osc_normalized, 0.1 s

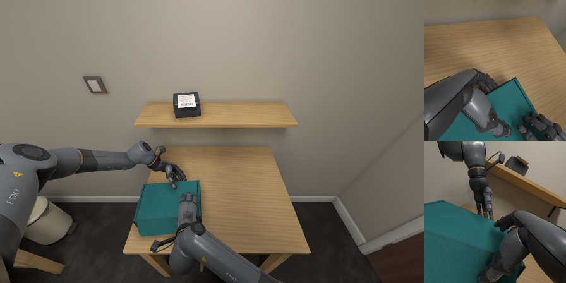R 433 121 868, 44 20 -88, 90 -12 42, 96, tips 17 -11 121, 29 104 124, 6 107 125, -18 107 121. L 554 155 886, -61 -53 -59, -77 19 61, 83, tips 17 3 123, 28 -96 125, 6 -96 124, -17 -96 121. Base. Head 0 42. Camera 135 0 1521, 74 0 -67, 0 -100 0

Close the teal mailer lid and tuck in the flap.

[-0.046, 0.005, -0.006, 0.000, -0.009, 0.000, -1.00, 0.000, 0.000, 0.000, 0.000, 0.000, 0.000, 0.000, 0.000, 0.000, 0.000, 0.000, 0.000, 0.000, 0.000, 0.000, 0.000, 0.000, 0.000, -0.68, 0.000, 0.000, 0.000, 0.000, 0.000, 0.000, 0.000, 0.000, 0.000, 0.000, 0.000, 0.000, 0.000, 0.000, 0.000, 0.000, 0.000]
